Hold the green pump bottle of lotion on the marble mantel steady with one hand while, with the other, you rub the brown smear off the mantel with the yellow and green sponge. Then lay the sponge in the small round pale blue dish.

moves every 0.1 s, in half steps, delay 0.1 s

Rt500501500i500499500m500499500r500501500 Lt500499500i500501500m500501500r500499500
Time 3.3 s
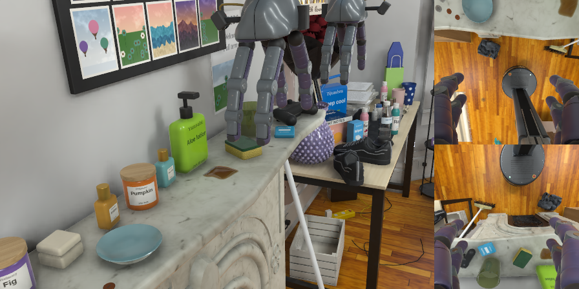C521 R572550495500600500451500413151t522413676i522587676m478587676r478413676e671452515 L518546398500600500550500587151t522588676i522412676m478412676r478588676e551455300

R499510498498502504500t500509500i500491500m500491500r500509500 L501508502506500501500t500491500i500509500m500509500r500491500
R498528494493502512500t500512500i500488500m500488500r500512500 L504520502511500502500t500495501i500503501m500503501r500497501
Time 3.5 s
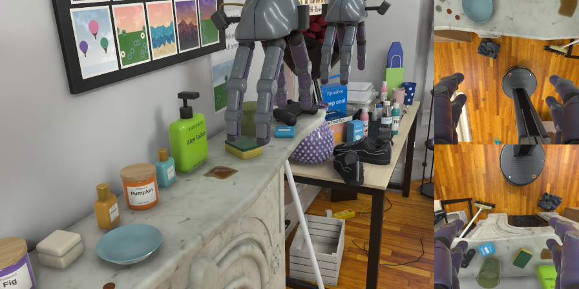C521 R572550495500600500450500413151t522414676i522586676m478586676r478414676e671452515 L518546398500600501550500587151t522587676i522413676m478413676r478587676e551455300

R498546489489504519500t500511500i500489500m500489500r500511500 L505532504519500504500t500495501i500508502m500508502r500492502
R498562487484506527500t500507499i500490499m500490499r500510499 L507544507528500506500t500498500i500504500m500504500r500496500
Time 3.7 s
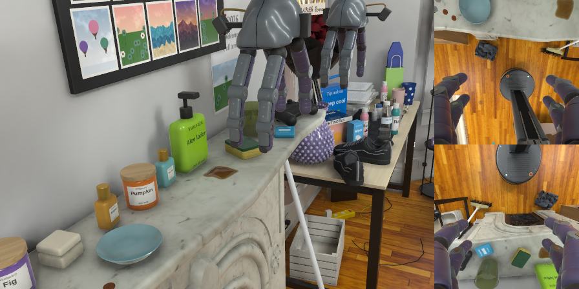C521 R571556494492600495449492414132t522424676i522575676m478575676r478425676e675456518 L518550399498600508550494587144t522581677i522418677m478418677r478582677e551459295

R497572485481506529500t500505500i500489500m500489500r500511500 L508550509533498507500t500498499i500503499m500503499r500497499
R496574483482506531500t500505500i500489500m500489500r500511500 L508552509536498508500t500499499i500501498m500501498r500499498
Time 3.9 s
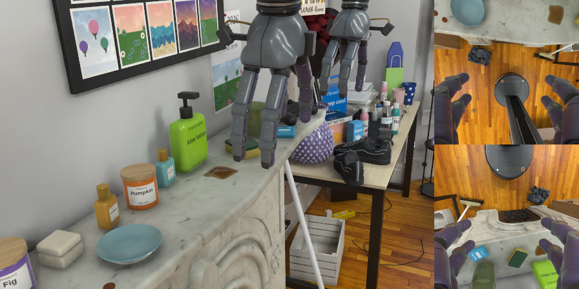C521 R570564492481598488449480416122t522428676i522569676m478569676r478431676e680464522 L519556400496598521550484585137t522579676i522422677m478422677r478578677e552468288

R496574483482506531500t500507500i500488500m500488500r500512500e557592530 L506550513536500508500t500498499i500502499m500502499r500498499
R495572482482506531500t500508500i500490500m500490500r500510500e559602524 L504548514533500507500t500497500e518612440
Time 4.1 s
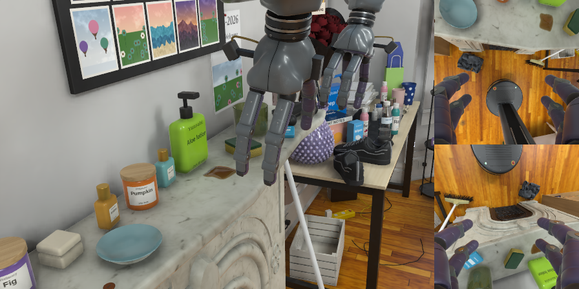C521 R569572490470594482450468419111t522432676i522562676m478562676r478438676e686473525 L519561402493594534550474583136t522578676i522423676m478423676r478577676e553480280

R495564484482506528500t500508500i500496500m500496500r500504500e553598516 L502542518530498506500t500497501i500505501m500505501r500495501e521590455
R493550490485506524500t500508500i500497500m500497500r500503500e546588508 L503534522526498507500t500499501i500502501m500502501r500498501e519554474
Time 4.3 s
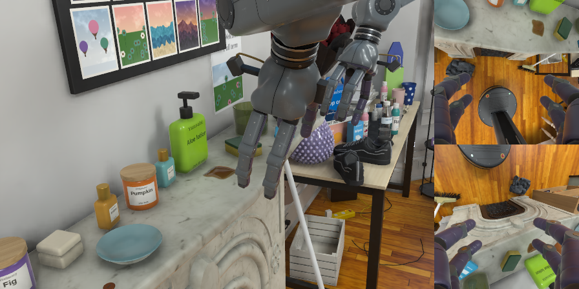C521 R568579488460588477452458423101t522437676i522557676m478557676r478443676e692484527 L519566404491589545550465579132t522576676i522425676m478425676r478575676e556491275

R491542494488506522500t500498500i500498500m500498500r500502500e542582502 L501528523523500506500t500496501i500507501m500507501r500493501e515520483
R485538495486506523500t500501500i500491500m500491500r500509500e537578498 L498528530523500506500t500500499i500498499m500498499r500502499e506522491
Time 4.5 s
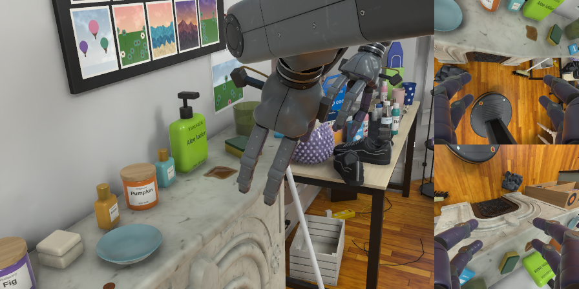C521 R567583487452583473454450426097t522440676i522556676m478556676r478444676e696493528 L519569407488584553551460576129t522575677i522427677m478427677r478573677e557494273

R480536494486506526500t500504500i500499500m500499500r500501500e530568495 L492528543526498507500i500497499m500497499r500503499e495552496
R480526491490506518500i500496500m500496500r500504500e521568496 L492522543519498507500e488590500
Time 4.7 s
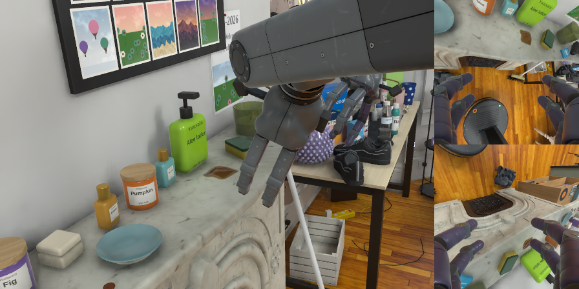C521 R565587486443577469458441431092t522441676i522552676m478552676r478448676e700502527 L519571412486578561552454572129t522575676i522426676m478426676r478574676e557499272

R483512492499504506500t500504500i500503500m500503500r500497500 L491510534506498506500e489620509
R487504502505506497500i500503500m500503500r500497500 L488500525496496505500e489620519
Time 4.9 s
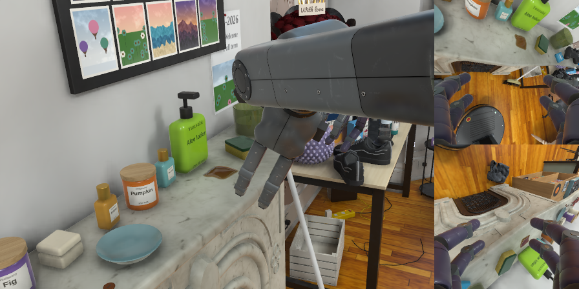C521 R563589485441575469459439432089t522444676i522552676m478552676r478448676e702511526 L518573417484576563553453570132t522576676i522425676m478425676r478575676e556512273

R493502507507508493500 L489498524492496503500e484602530
R492500505507508493500 L493496526492498503500e482586535
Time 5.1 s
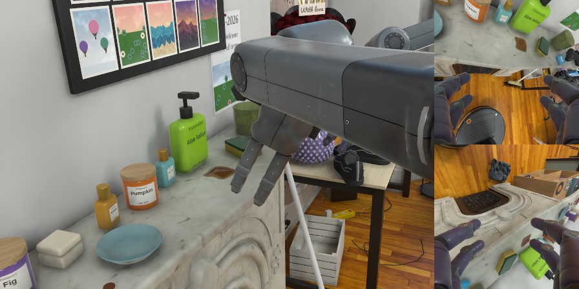C521 R562589486442577473456442432091t522444676i522555676m478555676r478445676e702519525 L516573419483578561552455572132t522576676i522424676m478424676r478576676e554524276

R491502501506508494500 L494496528494498502500
R490502499506506494500 L493498526494498502500
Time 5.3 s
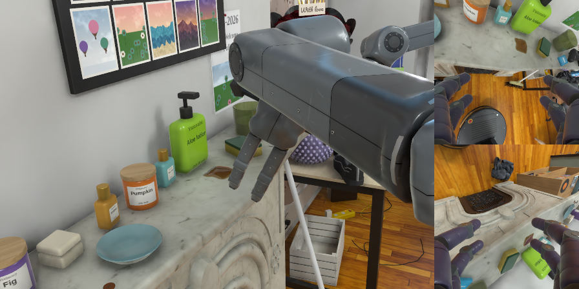C521 R561589486443578476452445432092t522444676i522555676m478555676r478445676e701525525 L516572422482579559552457574132t522576676i522424676m478424676r478576676e552532281

R488500500507506493500 L490498528493498504500
R479498501511510488500 L483488544492496505500
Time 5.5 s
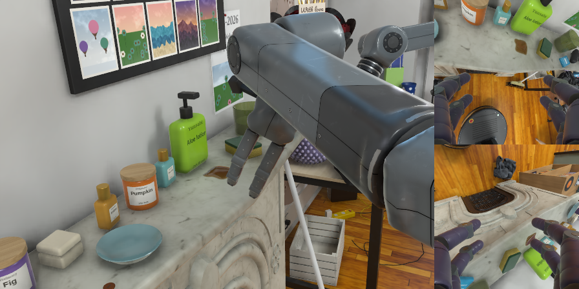C521 R559589486444580480450448431092t522444676i522555676m478555676r478445676e699530524 L514572425480580557552460575132t522576676i522424676m478424676r478576676e550538285

R471494502515514486500 L479480564489496505500
R461490506518518484500 L474476577486496504500
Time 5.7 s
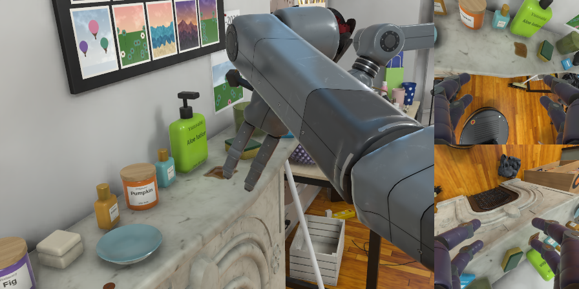C521 R557589486447584487444454431092t522444676i522555676m478555676r478445676e693538523 L512570431478582553552463577132t522576676i522424676m478424676r478576676e544545296

R456486509520520480500 L470474586486496504500
R451478508520520480500 L468470590485494507500
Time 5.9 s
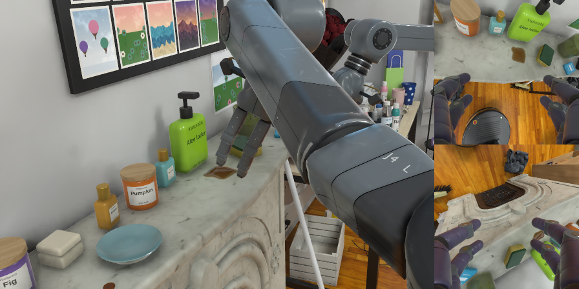C521 R552588488453588497436463433092t522444676i522555676m478555676r478445676e682547523 L509567441477584548551468580132t522576676i522424676m478424676r478576676e538549310

R448472508522520479500 L469468592485494507500
R451474508522520479500 L468470590485494507500
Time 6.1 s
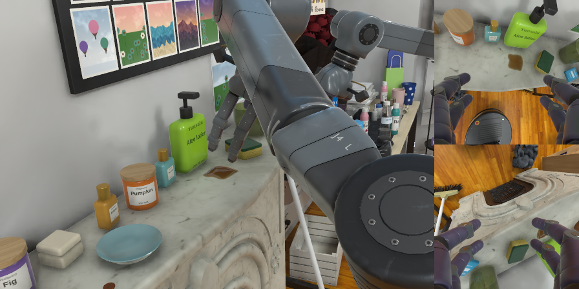C521 R546585489460591507428474436092t522444676i522555676m478555676r478445676e669552522 L505564451474587543550474583132t522576676i522424676m478424676r478576676e532549325

R454478506522522479500 L462476592482494509500
R454484506522520479500 L453482590484496508500
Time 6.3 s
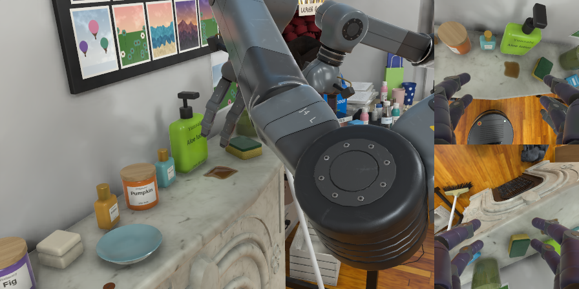C521 R541583490469593517421485440092t522444676i522555676m478555676r478445676e655554520 L501561460470589536549482585132t522576676i522424676m478424676r478576676e528546340

R446488509520518480500 L446490585492498505500
R436494511516514485500 L439500578
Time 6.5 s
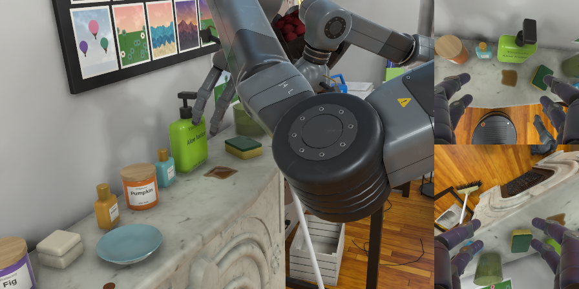C521 R536581492477594526417495445092t522444676i522555676m478555676r478445676e642553517 L495560470469590531548487587132t522576676i522424676m478424676r478576676e526542351

R422504512 L433508570
R421512513502502499500 L438512555
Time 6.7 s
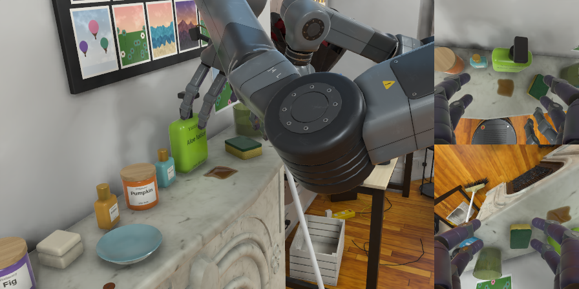C521 R528582494482594530415500447092t522444676i522555676m478555676r478445676e633552514 L488561478468590531548487587132t522576676i522424676m478424676r478576676e526539359

R438516511 L451512539
R462514508 L469510525
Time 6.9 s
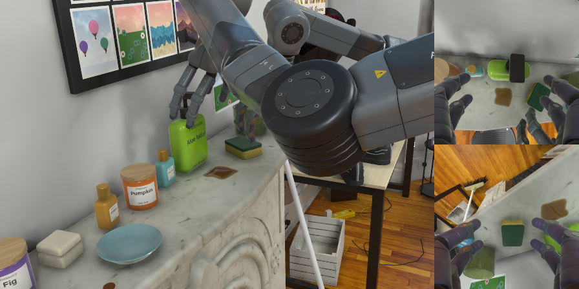C521 R520583495483594530414501448092t522444676i522555676m478555676r478445676e627552512 L482562483468590531548487587132t522576676i522424676m478424676r478576676e526537364

R485508503
hold
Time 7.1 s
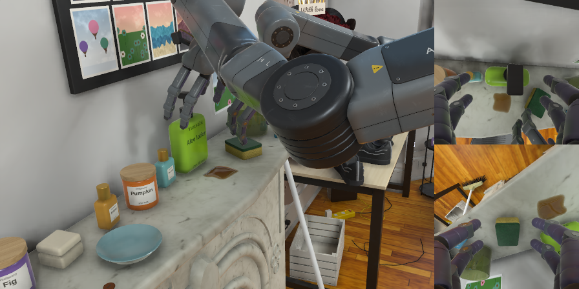C521 R518584495482594530415501448092t522444676i522555676m478555676r478445676e626552511 L480563485468589531548487587132t522576676i522424676m478424676r478576676e526536365

hold
R502500499501500502500
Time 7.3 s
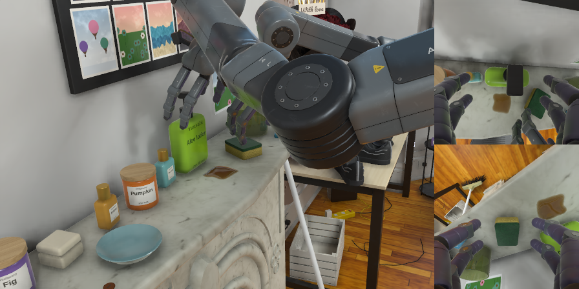C521 R518584495482594530415500448092t522444676i522555676m478555676r478445676e626552511 L481562484468589532548486586132t522576676i522424676m478424676r478576676e526537365

L497502499
hold
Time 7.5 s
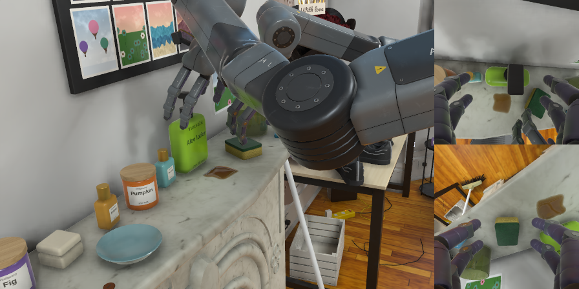C521 R518584495481593531415500448092t522444676i522555676m478555676r478445676e626552512 L480563484468589532548486586132t522576676i522424676m478424676r478576676e526537365

hold
R495512510 L496512505
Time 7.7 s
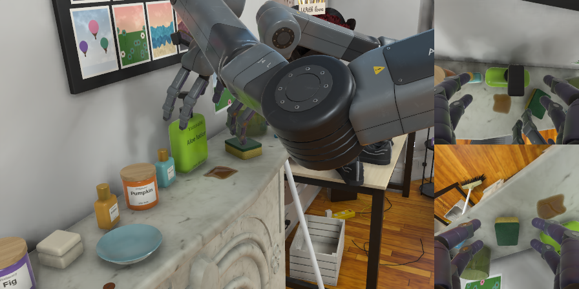C521 R518584495481593531415500448092t522444676i522555676m478555676r478445676e626552512 L480563484468589532548486586132t522576676i522424676m478424676r478576676e526537365

R487526520 L492526510
R484534527 L489536512
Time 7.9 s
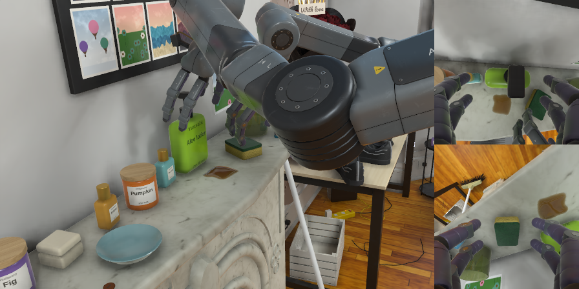C521 R517587497481593531415500448092t522444676i522555676m478555676r478445676e626552511 L479565485468589532548486586132t522576676i522424676m478424676r478576676e527537366

R481536529 L486538516
R482538528 L486538516
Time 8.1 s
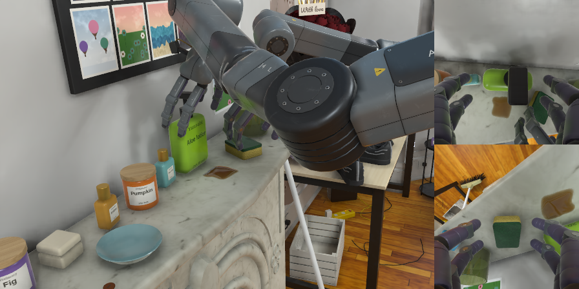C521 R515591501482593531415500448092t522444676i522555676m478555676r478445676e626553511 L478570487468589532548486586132t522576676i522424676m478424676r478576676e527538367

R484536527 L487534513
R486530523 L489530509
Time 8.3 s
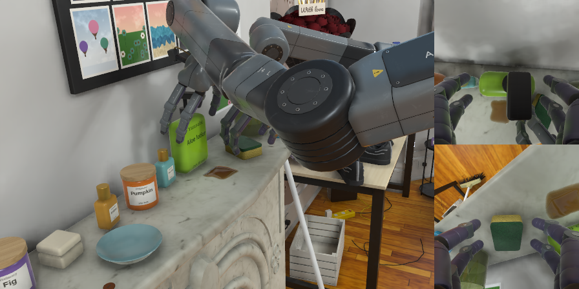C521 R513595503482593530415500448092t522444676i522555676m478555676r478445676e626553511 L477573488468589532548486586132t522576676i522424676m478424676r478576676e528538367

R489522519 L494524509
R493512512 L496514505
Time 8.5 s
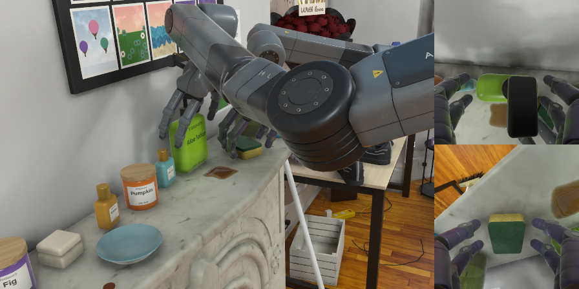C521 R511598506482593531415500448092t522444676i522555676m478555676r478445676e626553510 L475577489468589532548486586132t522576676i522424676m478424676r478576676e529539369

hold
hold
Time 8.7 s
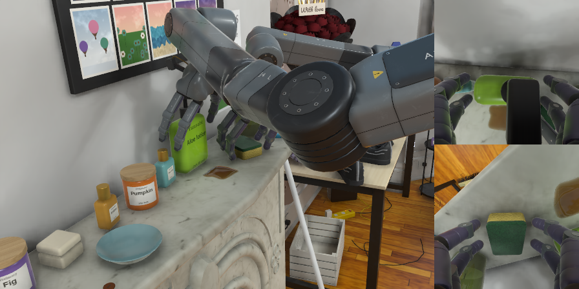C521 R511599507481593531415500448092t522444676i522555676m478555676r478445676e626553510 L475577490468589532548486586132t522576676i522424676m478424676r478576676e529539369

hold
hold
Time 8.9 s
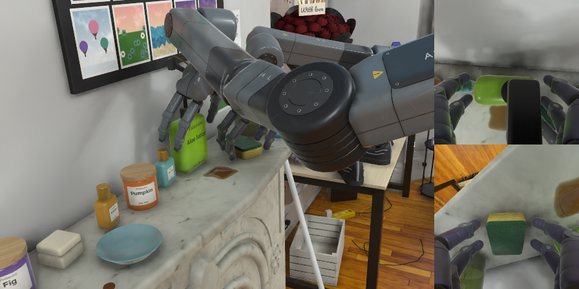C521 R511599507481593531415500448092t522444676i522555676m478555676r478445676e626553510 L475577490468589532548486586132t522576676i522424676m478424676r478576676e529539369

Rt500504500i500496500m500496500r500504500 Lt500494500i500505500m500505500r500495500
Rt500512500i500488500m500488500r500512500 Lt500486500i500512500m500512500r500488500
